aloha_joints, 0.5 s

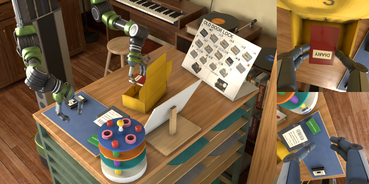R joints 31 22 80 50 -96 88, 601 -403 167, 21 8 -97, -40 -90 -16, 38, tips 0 -28 145, 12 27 146, -12 27 147. L joints -14 18 80 35 -77 106, 605 35 121, 14 2 -99, 13 -99 0, 65, tips 0 41 145, 12 -41 147, -12 -42 146. Torso joints 788. Base. Camera 1597 -1097 1160, -53 60 -60, 77 64 -4
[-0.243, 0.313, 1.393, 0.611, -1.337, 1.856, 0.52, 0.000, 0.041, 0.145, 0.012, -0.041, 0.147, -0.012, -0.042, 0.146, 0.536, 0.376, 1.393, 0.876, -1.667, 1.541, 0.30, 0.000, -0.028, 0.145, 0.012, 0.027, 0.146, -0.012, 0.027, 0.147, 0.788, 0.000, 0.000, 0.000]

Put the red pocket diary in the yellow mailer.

[-0.228, 0.404, 1.037, 0.672, -1.139, 1.669, 0.40, 0.000, 0.030, 0.144, 0.012, -0.027, 0.145, -0.012, -0.036, 0.146, 0.536, 0.375, 1.395, 0.876, -1.668, 1.541, 0.30, 0.000, -0.028, 0.145, 0.012, 0.027, 0.147, -0.012, 0.027, 0.147, 0.788, 0.000, 0.000, 0.000]
